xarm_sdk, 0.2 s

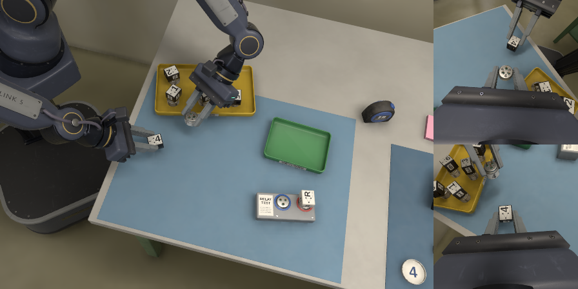R 405 320 54, 12 70 -71, 98 -18 0, 29. L 399 437 79, 18 -68 -71, -97 -26 0, 32. Camera 808 243 865, -36 24 -90, 46 89 6
right.set_servo_cartesian([405.1, 320.3, 53.6, -179.9, -45.1, 79.8])
right.set_gripper_position(227)
left.set_servo_cartesian([399.5, 436.8, 79.1, 179.9, -44.9, -75.0])
left.set_gripper_position(243)

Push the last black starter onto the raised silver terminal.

right.set_servo_cartesian([406.0, 336.9, 95.4, -179.9, -45.0, 85.1])
right.set_gripper_position(0)
left.set_servo_cartesian([400.0, 432.7, 79.7, 180.0, -44.9, -75.0])
left.set_gripper_position(4)
